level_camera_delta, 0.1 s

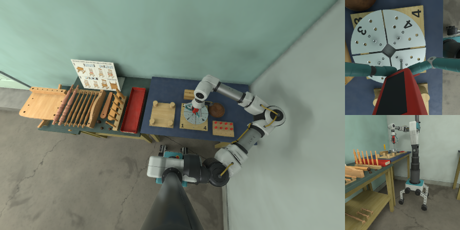R 169 826 341, 3 100 -2, -68 0 -73, 25, tips 0 -16 165, 14 6 165, -22 12 166. Base. Camera 1850, 0 93 36, 100 0 0

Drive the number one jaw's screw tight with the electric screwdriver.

R501507500500500499485t500508495i490496494m516492494 B500500500
